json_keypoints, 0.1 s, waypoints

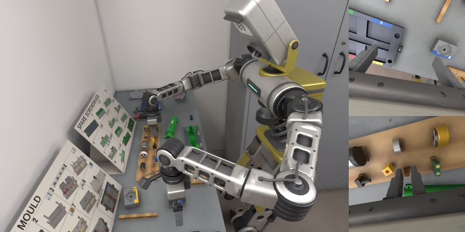R 504 -264 31, 0 0 -100, -10 -99 0, 17. L 465 297 153, 0 0 -100, 0 -100 0, 110. Base. Camera 496 766 758, -8 -85 -52, -99 14 -7
{"right": {"points": [504.3, -263.7, 150.9, 505.9, -245.6, 30.8, 502.1, -282.1, 30.9]}, "left": {"points": [465.0, 296.9, 272.7, 465.0, 231.9, 152.8, 464.9, 361.9, 152.7]}, "base": [0.0, 0.0, 0.000]}

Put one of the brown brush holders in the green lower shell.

{"right": {"points": [504.4, -263.2, 150.9, 505.4, -249.5, 30.9, 502.9, -277.1, 30.9]}}
